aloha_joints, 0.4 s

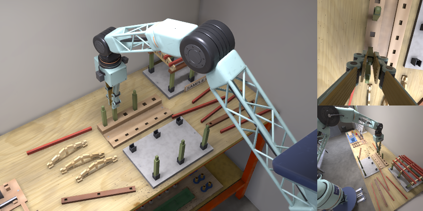R joints -12 46 76 0 57 -78, 932 195 133, 1 0 -100, -100 -1 -1, 14. Torso joints 118. Base. Camera -61 730 1379, 52 -41 -75, -60 -80 3
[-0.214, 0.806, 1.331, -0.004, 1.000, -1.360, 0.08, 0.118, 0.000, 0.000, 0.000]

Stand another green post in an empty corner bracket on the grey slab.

[-0.224, 0.728, 1.364, -0.004, 1.048, -1.350, 0.00, 0.118, 0.000, 0.000, 0.000]
